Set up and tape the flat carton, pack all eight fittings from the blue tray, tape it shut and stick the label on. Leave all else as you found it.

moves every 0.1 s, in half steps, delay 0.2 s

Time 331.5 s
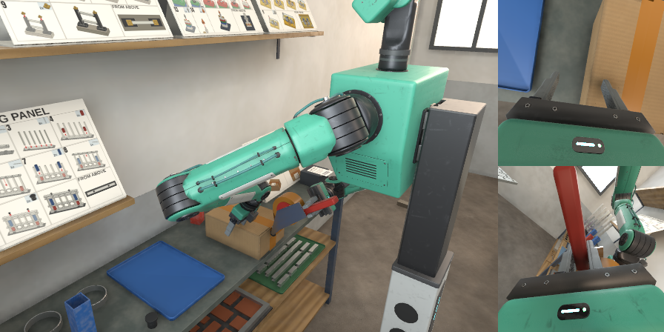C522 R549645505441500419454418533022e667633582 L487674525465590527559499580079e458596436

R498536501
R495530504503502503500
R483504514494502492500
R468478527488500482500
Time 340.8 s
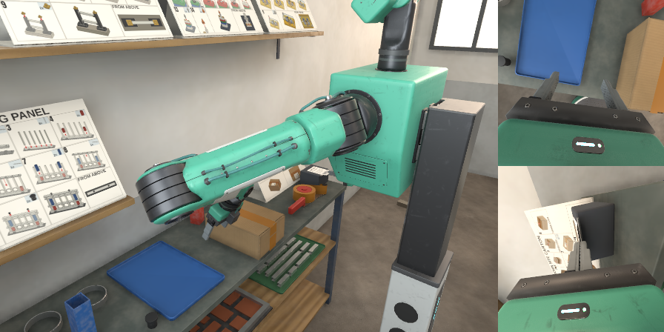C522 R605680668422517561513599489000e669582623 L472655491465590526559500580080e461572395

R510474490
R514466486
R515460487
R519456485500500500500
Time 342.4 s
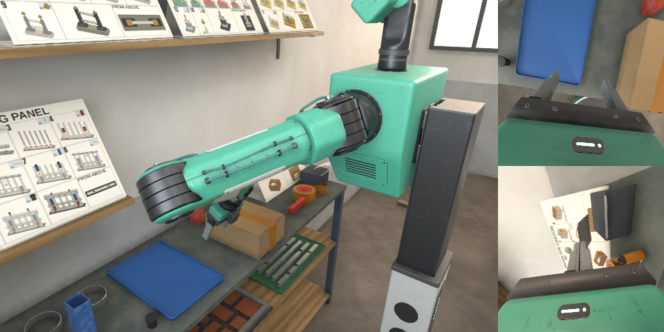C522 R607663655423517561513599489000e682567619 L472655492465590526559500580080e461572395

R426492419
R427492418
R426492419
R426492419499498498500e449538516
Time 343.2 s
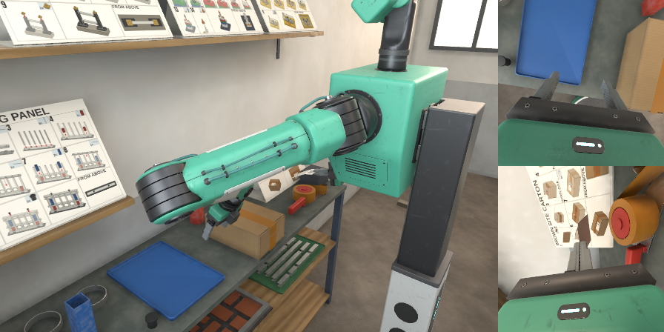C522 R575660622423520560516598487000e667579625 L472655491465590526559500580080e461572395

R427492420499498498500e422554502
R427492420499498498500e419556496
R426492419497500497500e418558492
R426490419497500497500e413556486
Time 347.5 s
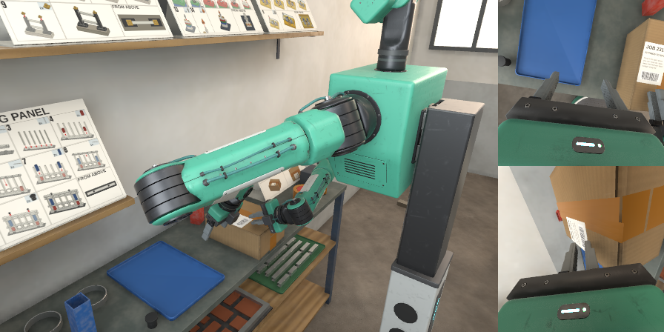C522 R503669533429545553536589473014e587631583 L472655491465590526559500580080e461572395

hold
hold
R488502505485500479504e490488510
R475504510467500457508e483480517
R469502513460500448500e479478515
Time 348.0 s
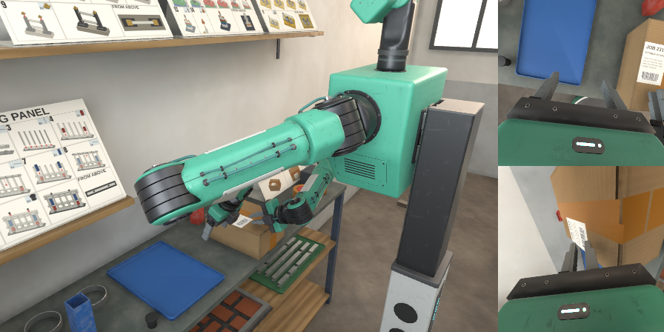C522 R503669533429547553538588472014e587631584 L472655491465590526560500580080e461572395

R475502510460500448503e476480509
R475500508461500446500
R475498508461500446504
R477496506460500448500
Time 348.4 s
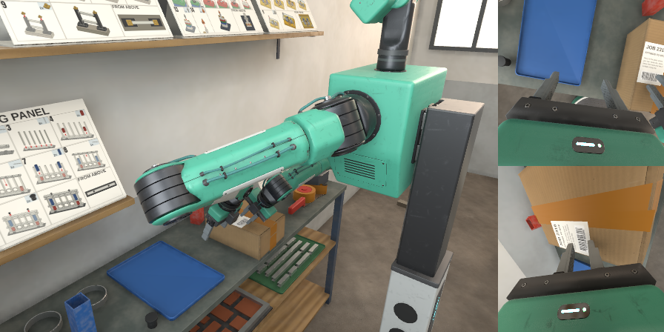C522 R496670536454582535565558451025e583627587 L472655491465590526559500580080e461572395

R479498507461502449503
R481506508467500457500
R484518506475500466500
R493526504485500481500
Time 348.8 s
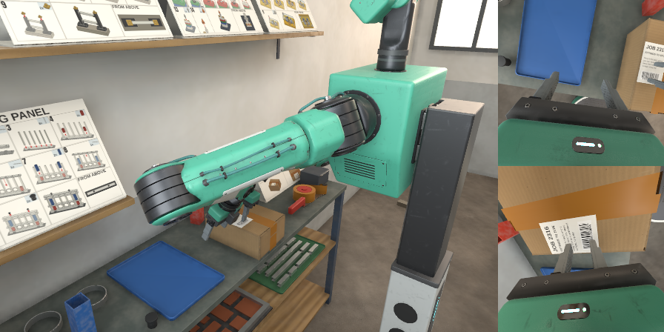C522 R491670537488599509579515440032e575622585 L472655491465590526559500580080e461572395

R498528501
R503518500
hold
hold
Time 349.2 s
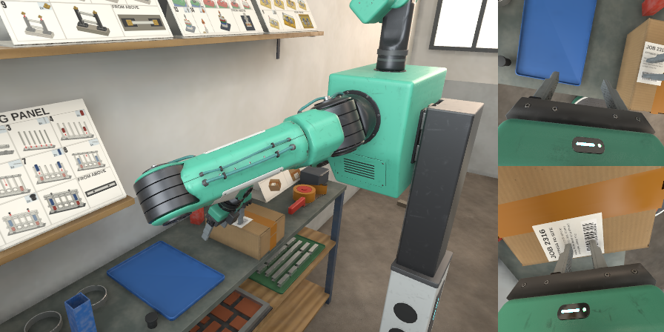C522 R488675538500600499580500440032e571622581 L472655491465590526559500580080e461572395

hold
R503492500
R505480503
R518480522
R530492537
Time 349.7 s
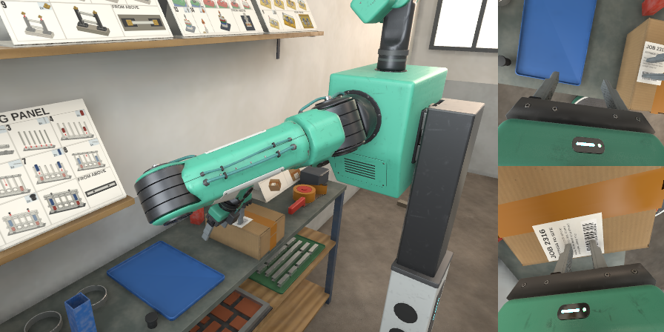C522 R489674538500600499580500440032e571621581 L472655491465590526559500580080e461572395

R527510530
R512522511
R503518500
R500504497
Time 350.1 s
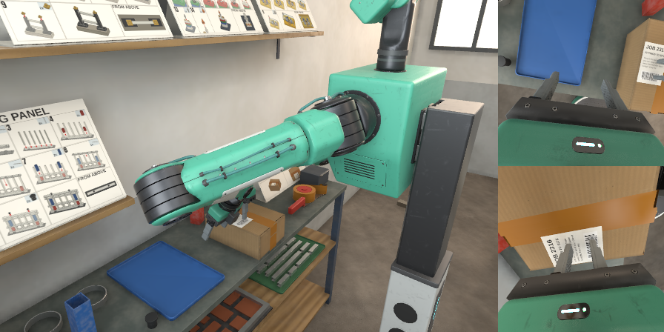C522 R492673543499600500580500440032e575622586 L472655491465590526559500580080e461572395

R502492499
R496480501
R472480520
R451492538
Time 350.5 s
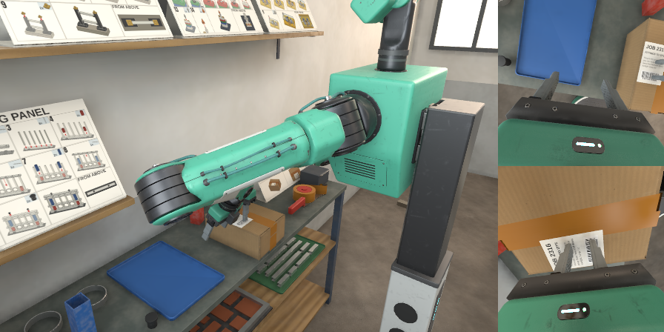C522 R493674543500600500580500440032e575622586 L472655491465590526559500580080e461572395

R461510532
R487522513
R501516502
R506502501
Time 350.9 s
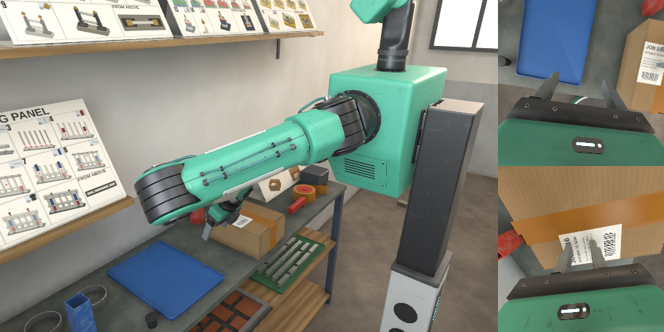C522 R485673549500600499580500440032e571619585 L472655491465590526559500580080e461572395

R506492501
R500480497
R486480480
R478490464
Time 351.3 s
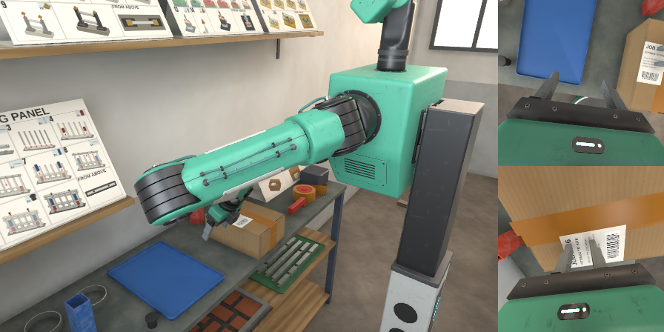C522 R485674549500600500580500440032e571619585 L472655491465590526559500580080e461572395

R483510470
R494522487
R503518500
hold
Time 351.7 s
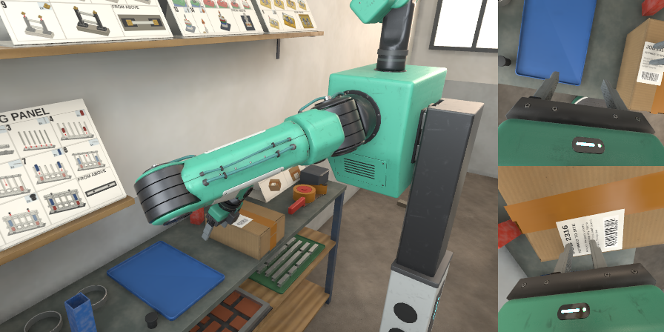C522 R481673544500600500580500440032e567618581 L472655491465590526559500580080e461572395

hold
hold
R508478504
R514450504502500499508
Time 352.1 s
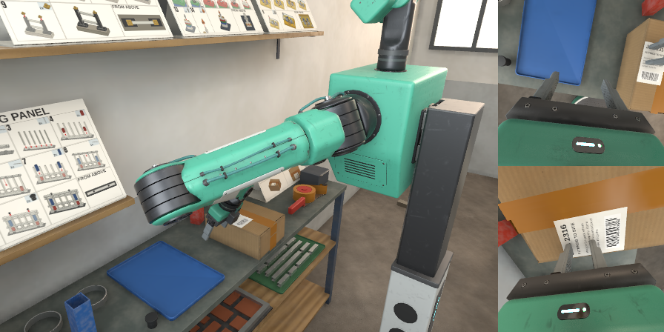C522 R481675543500600499580500440032e567618580 L472655491465590526559500580080e461572395

R536438509
R563448513500500500514e535498546
R582458518
R591462519500500500510
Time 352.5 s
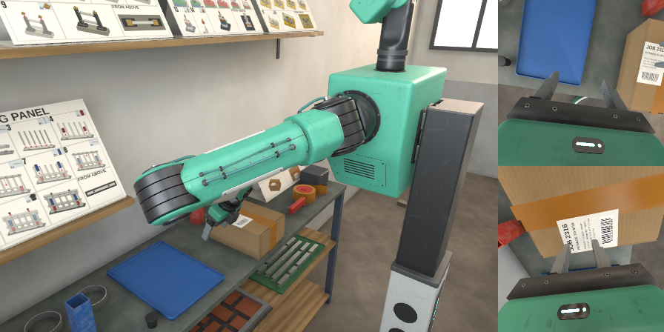C522 R484667544500600500580500440040e568617583 L472655491465590526560500580080e461572395

R593464519
R593462519500500500510
R593462519e558488555
R588466519e551472559
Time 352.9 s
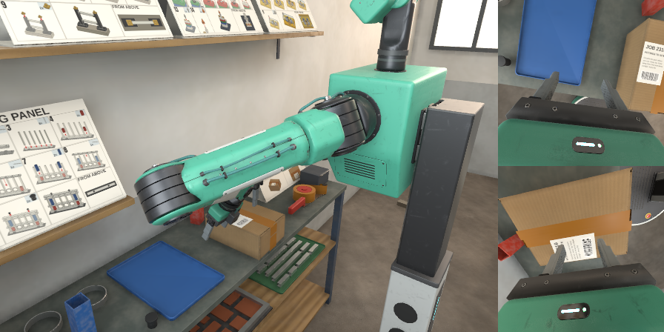C522 R501659548499600500580501440060e580619594 L472655491465590526560500580080e461572395

R558478514e532478539
hold
hold
hold
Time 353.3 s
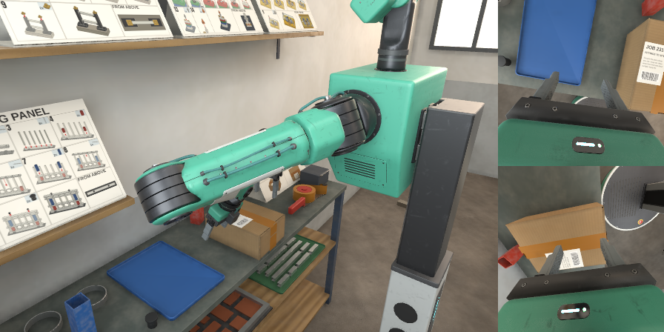C522 R517652551499600500580501440070e591616605 L472655491465590526559500580080e461572395

hold
hold
hold
hold
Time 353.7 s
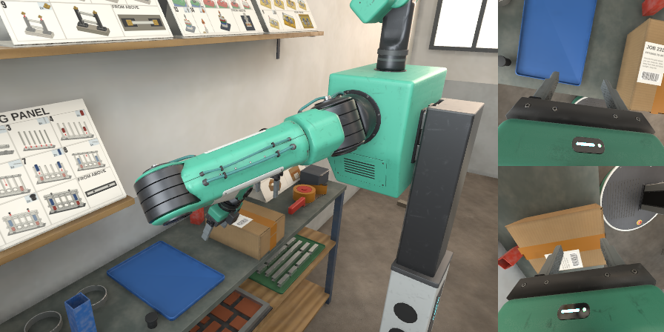C522 R518652551500600500580500440070e591616605 L472655491465590526559500580080e461572395

R503498500
hold
hold
hold
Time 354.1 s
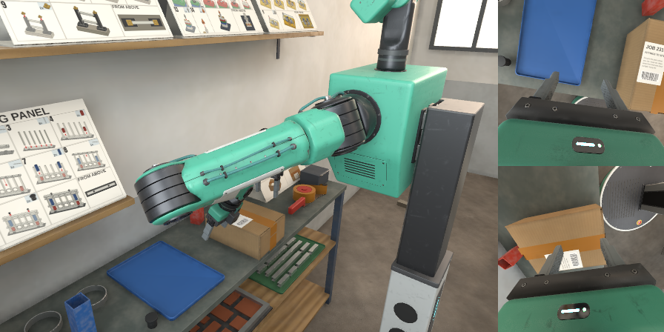C522 R518652551500600500580500440070e591616605 L472655491465590526560500580080e461572395

hold
R503498500
hold
hold
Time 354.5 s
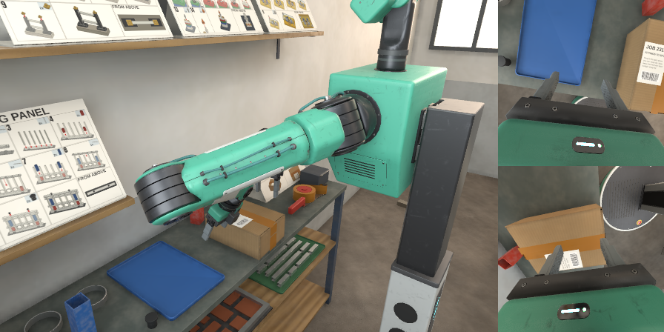C522 R518652551500600500580500440070e591616605 L472655491465590526559500580080e461572395

hold
hold
hold
hold
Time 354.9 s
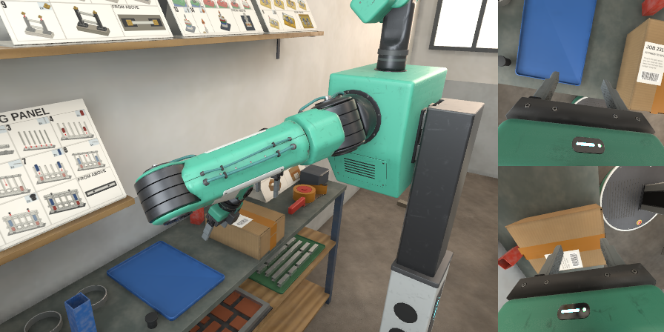C522 R518652551500600500580500440070e591616605 L472655491465590526559500580080e461572395

done
